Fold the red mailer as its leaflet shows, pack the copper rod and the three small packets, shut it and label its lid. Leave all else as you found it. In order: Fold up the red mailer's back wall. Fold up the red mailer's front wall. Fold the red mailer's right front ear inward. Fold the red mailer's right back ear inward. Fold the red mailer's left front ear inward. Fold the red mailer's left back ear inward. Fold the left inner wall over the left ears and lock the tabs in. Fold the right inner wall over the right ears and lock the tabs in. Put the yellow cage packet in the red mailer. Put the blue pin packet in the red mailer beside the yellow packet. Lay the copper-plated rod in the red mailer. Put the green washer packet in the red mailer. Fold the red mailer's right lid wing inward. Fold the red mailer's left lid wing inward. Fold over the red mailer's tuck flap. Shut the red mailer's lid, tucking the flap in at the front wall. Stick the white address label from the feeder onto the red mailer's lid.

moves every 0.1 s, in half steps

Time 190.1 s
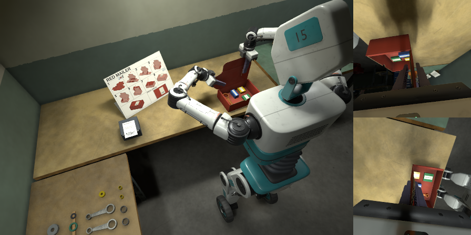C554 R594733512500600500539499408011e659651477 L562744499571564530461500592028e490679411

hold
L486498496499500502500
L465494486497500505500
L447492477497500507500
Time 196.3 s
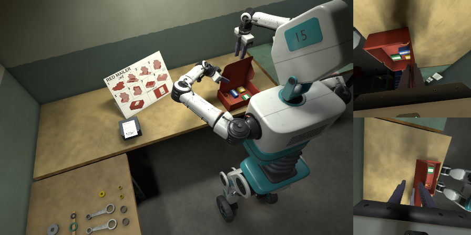C554 R584708514500600501538501408045e646645472 L569741501567570527462500593011e495674416

R513522464
R510532469
R510542474e525498503
R508548477e523500502
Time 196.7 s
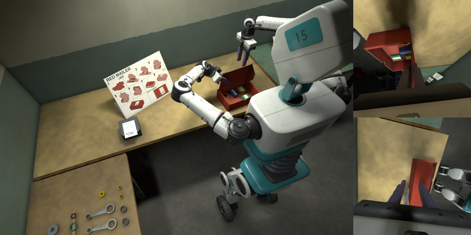C554 R586711508500600500538500408045e653643472 L569741501566570527463499593012e495674416

R507550486
R504546491
R502542496
R501532498
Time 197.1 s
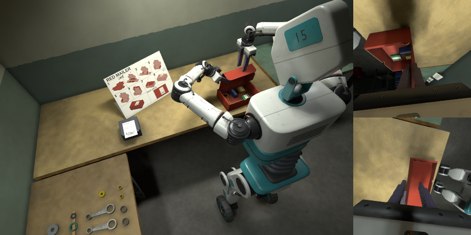C554 R588720505500600500538500408045e655645473 L569741501566570527463500593012e495674416

R501522498
hold
hold
hold
L499498502500498500540
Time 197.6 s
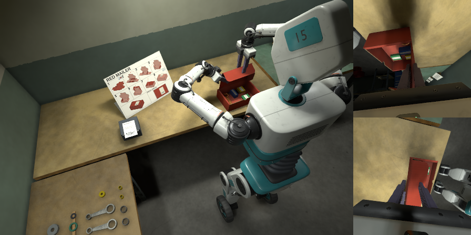C554 R587722505500600500538500408045e655645474 L569741501567570527462500593011e495674416

L499498502500498500540
L499498502498498499540
L499498502498498499540
L500500500500498500540
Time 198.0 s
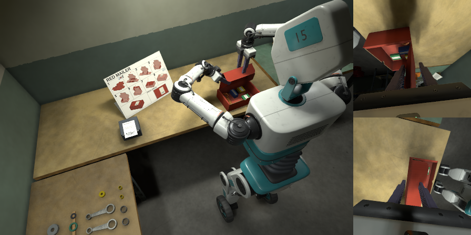C554 R588722505500600500538500408046e655645474 L568741501566569527462500592052e495674416

L500502500500500500521
hold
hold
hold
hold
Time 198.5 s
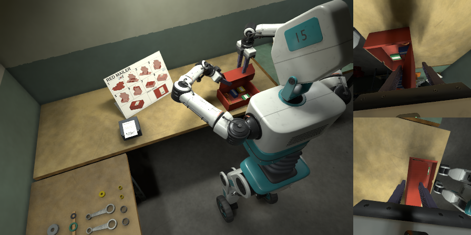C554 R588722505500600500538500408046e655645474 L568741501567569527462500592071e495674416

L492500494
L476500484
L462500478
L454500471
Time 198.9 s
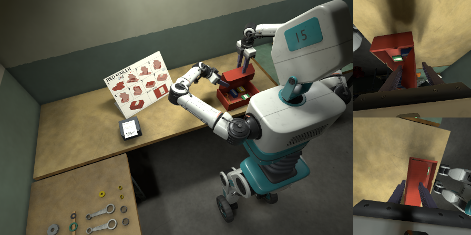C554 R588723505500600500538500408046e655645474 L563741497566569528462500592070e492674413

L455500470e474492466
L453502473
L458510471498500504500
L469522468497500507500
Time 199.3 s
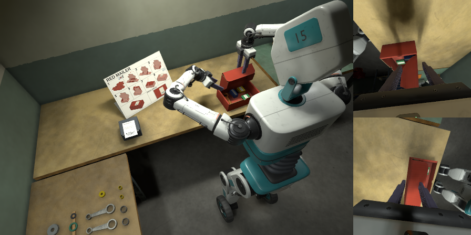C554 R588723505500600500538500408046e655646473 L553742491565571527461500592070e486673405

L489532466495500511500
L507538470494500513500
L519540474494502513500
L525538481495502511500
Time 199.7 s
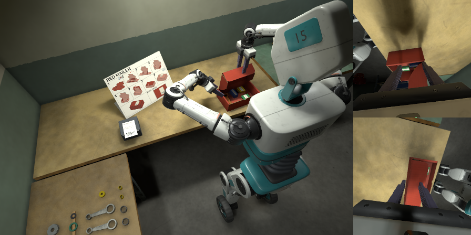C554 R588723505500600500538500408046e655646473 L555750484559577524462500592070e486671404

L521536488497500507500
L512534494
L503530499
L500528500
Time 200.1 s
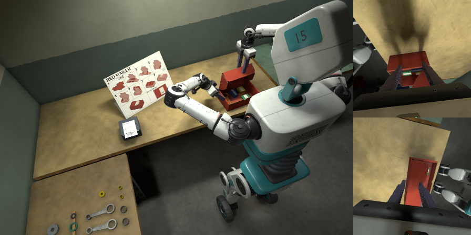C554 R588723505500600500538500408046e655646473 L557757483557579523462500592070e487672407

L500520500
L498516499
hold
hold
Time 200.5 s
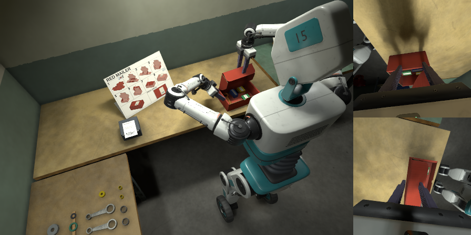C554 R588722504500600500538500408046e655646473 L558757483558578524462500592070e487673407

R506514487505500503500
R514524471511500505500
R518530462513500506500
R519534460514500504500
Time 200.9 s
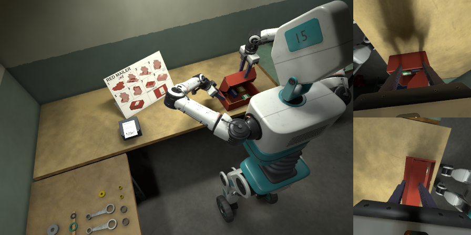C554 R590726498497600506538507408046e662643473 L558757483558578524462500592070e487674407

R518538462514500504500e529478490
R515542463513500506495e523480489
R514546467514500507500
R514552471515500505500
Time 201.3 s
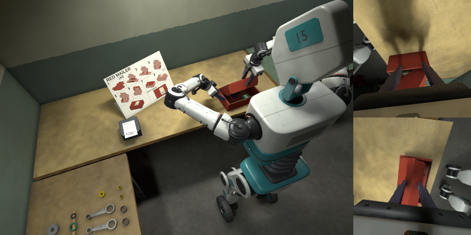C554 R594735489492598519537520410042e668639470 L558757483558578524462500592070e487674407

R512556475514500504497e506512507
R511558481514500504500e502524514
R509556486513500506500e499528517
R505552489511500505504e495534520
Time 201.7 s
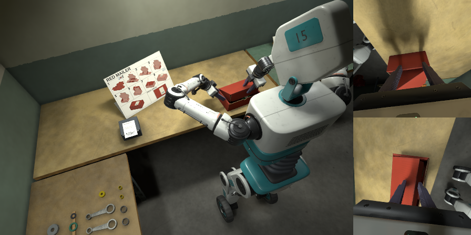C554 R596746484488595529537531412041e668641472 L557757483558578524462500592070e487673407

R504540491507502503500e495528515
R503526493
R505516489
R508514484500500500500
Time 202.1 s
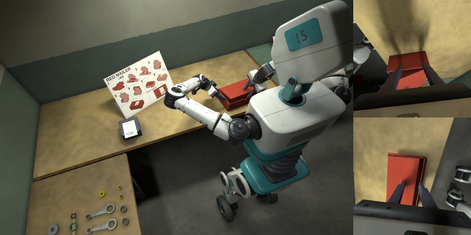C554 R597750481487594532535534413046e667645474 L558757484558578524462500592070e487673407

R509514482
R507514481
R505516485
R505516489
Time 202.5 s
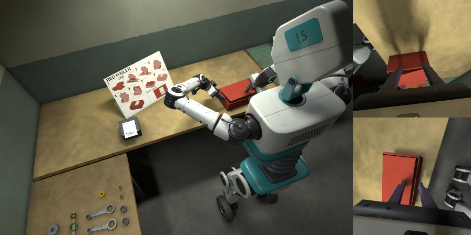C554 R599753477486594532535535413046e667646474 L558757484558578524462500592070e487673407

R503510495
hold
hold
R500512500
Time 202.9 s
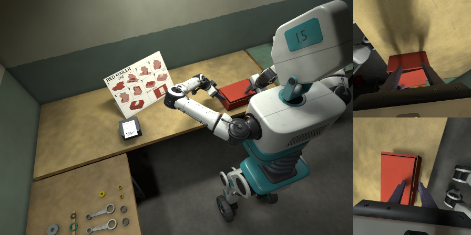C554 R599754476487594532535534413045e666647475 L558757484558578524462500592070e487673407

R500522500
R500526500
R499522502e498522510
R499514502e497520507
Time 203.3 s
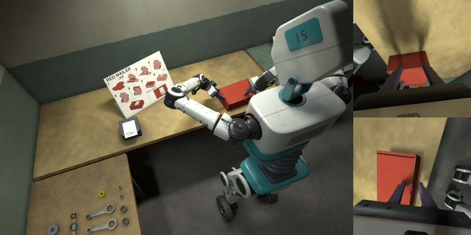C554 R599759476487594532535534413045e665651476 L558757484558578524462500592070e487673407

hold
hold
hold
R499490502 L493486497
R499472502498498499500 L488458492498502504500
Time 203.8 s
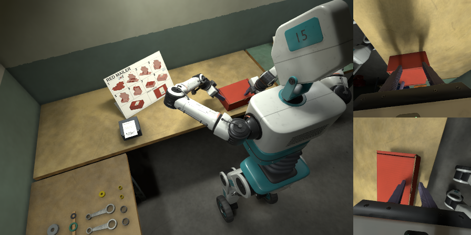C554 R599758476487594532535534413045e665651477 L557756483558578523462501592070e487673406

R500446500 L477436483501510507500
R505432498501496498500 L467438462500524513500
R514438498498480495500 L466460446500542522500e502460487
R526454497495460491500 L470482433499560530500
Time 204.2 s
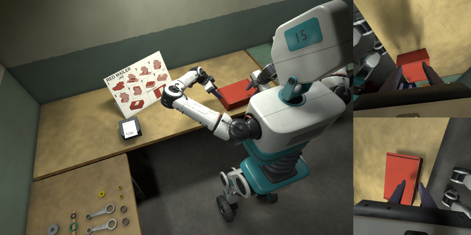C554 R601745476486594530542533416045e673644473 L551744476553584515479496598070e485664401

R538474494493442486500e568490483 L473492427498568537500
R545490493492430483500e567502485 L469494425500570538500
R548496492493426481500 L466496426503572537500
R550496493495426482500 L467496429508570535500
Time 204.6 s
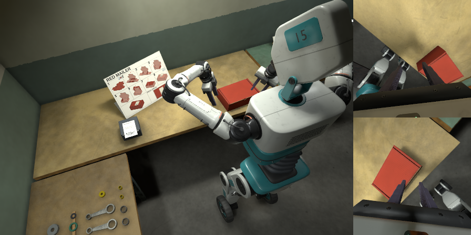C554 R610742475485597518580523445045e688644469 L544743460530595493531497595070e488657402

R552496494498424481500 L469494434517570530500
R552496494503424479500 L468492436522570528500e487472456
R551496495505424480500e541526493 L469492439524570525500e484474446
R551496495507426481500 L472492442524568525500
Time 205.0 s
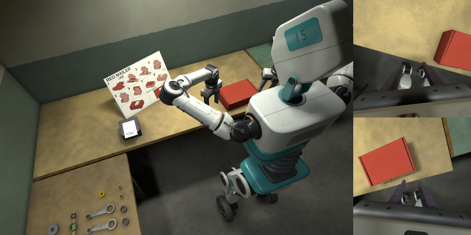C554 R620740474490599513599512490045e699649467 L538741448508600498571495570070e485651392

R546496497506436483500 L477492451521558521500
R534496498506450487500 L483494461516546517500
R518498500503472493500 L491498478508526511500
hold
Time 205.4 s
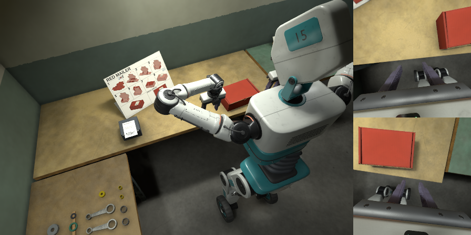C554 R629740473494599513594501534045e705651464 L533740438495599514594500535070e482651382

R502502501
hold
B500500501
L500500500 B501500507
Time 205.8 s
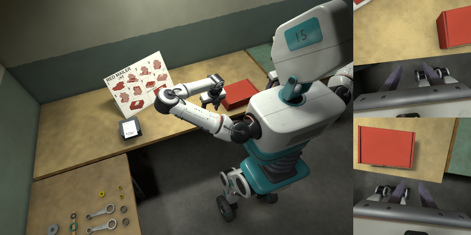C554 R629740473495599513594500534045e704651464 L533740437495599513594500535070e482651382

B504500518
B507500531
R497500501 L497500501 B510500543
R497500501 L498500499 B513501554
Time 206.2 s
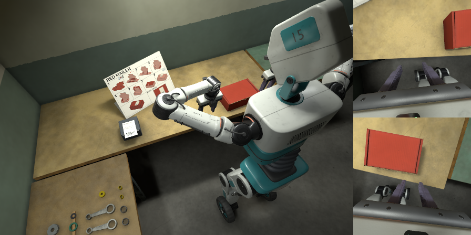C554 R619740477494599513591500542045e695651475 L527740433494599512590500543070e480651374

R497500501500498500500 B515501563
L498502499 B516501569
B517501573
B517501575
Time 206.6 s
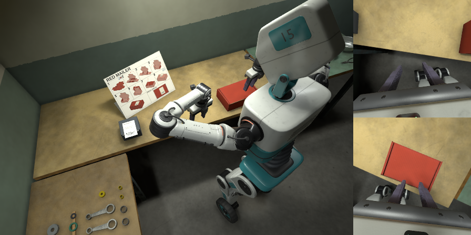C554 R597740482491599511581500558045e669651496 L515740422492599511581500558070e480651352

B517501575
B517501572
B516501567
B514501560
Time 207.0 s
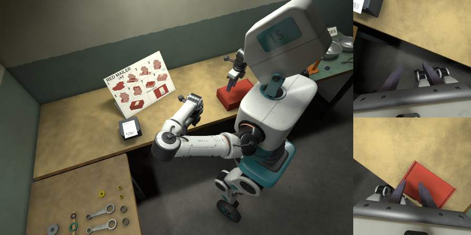C554 R567740482489599509564500577045e637651512 L501740404489599509564500577070e484651330

B511501550
B509501539
B506500527
B503500515
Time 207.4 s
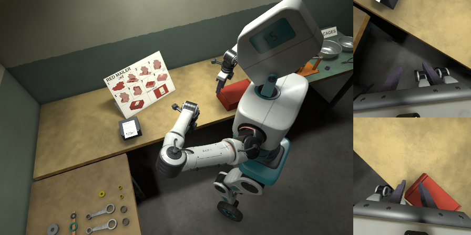C554 R553740479488599508555500584045e617651518 L497740394489599508555500584070e488651318

R503500501500502500500 L501498502
L501498502
R503500501500500500500
R500500500
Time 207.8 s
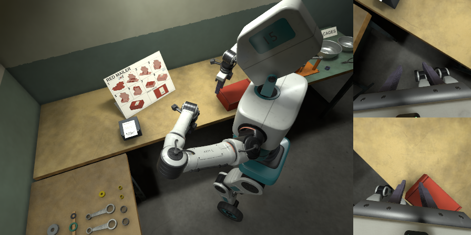C554 R551740479488599507554500584045e616651518 L496740393488599507554500584070e489651318

hold
hold
hold
L483502527512490498500
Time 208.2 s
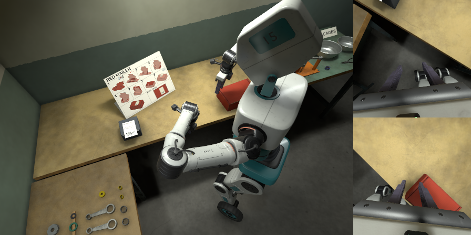C554 R551740479488599507554500584045e616651518 L496740393488599507554500584070e489651318

L462504556528480497500
L443506577538474496500
L432504585543468496500e494530488
L420500584546466494500e495532487
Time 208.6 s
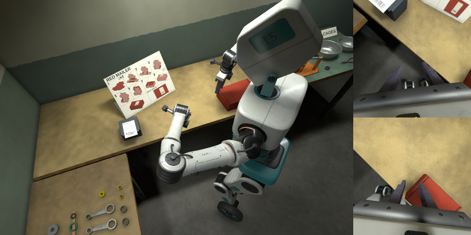C554 R551740479488599507554500584045e616651518 L485741408488595530536476590070e487657316

L411496576547468496500e496534484
L403492564548468497500
L397490554548468497500
L390490539548470497500
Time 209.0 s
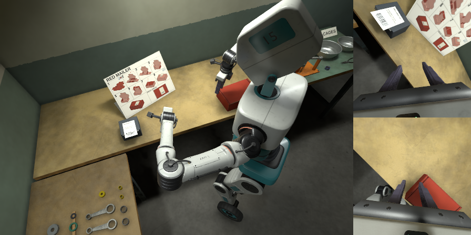C554 R551740479488599507554500584045e616651518 L464739423480580557514445582070e486665313

L387488525549472499500
L387488507547474500500e506540477
L394490492543476500460e507534478
L424496483532484501500e508530480
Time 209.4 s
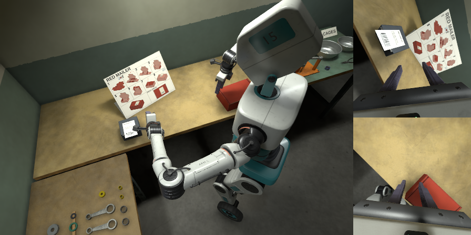C554 R551740479488599507554500584045e616651518 L441737425468558575499420560070e487673308

L453498484522492502500e506520486
L467498484514496502500
L474500489513496500500e496474509
L469500484513494500500e493458522
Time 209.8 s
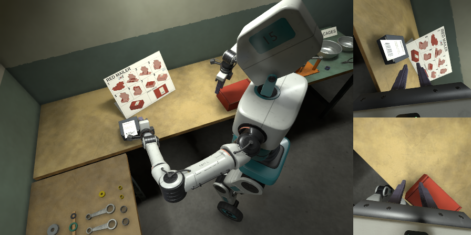C554 R551740479488599507554500584045e616651518 L433737422464548580497413550031e488673307

L467498479513494500500e498470513
L456502462519494501500e500500500
L450510438527498500500e505526484
L458520416529502499500e510542472
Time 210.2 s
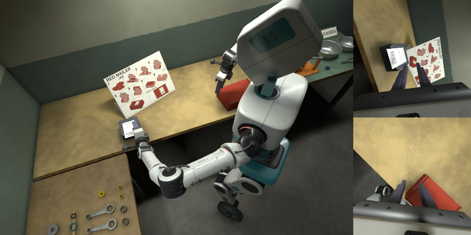C554 R551740479488599507554500584045e616651518 L423738414461534586495406535030e488672308

L478528406525506496500e515542468
L493532418520508494500e511542474
Re497500499 L502538438513508495500e509544486
L501542468508506498500e501538502
